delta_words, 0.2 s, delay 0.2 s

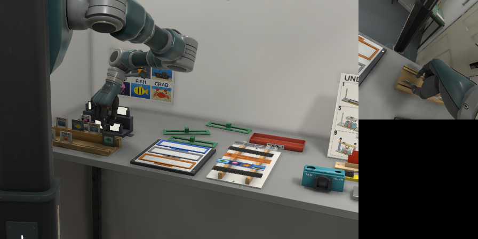R -218 567 1647, 1 100 5, -50 5 -87, 13, tips 15 27 124, 16 67 126, 6 43 75, -10 40 66, -21 39 60. Base. Camera 651, 1 31 95, 100 -4 0

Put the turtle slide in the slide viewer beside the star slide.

R left 1 down 29 tipaway 0 open 1t500499500i500500500m500500500r500500500l501500500
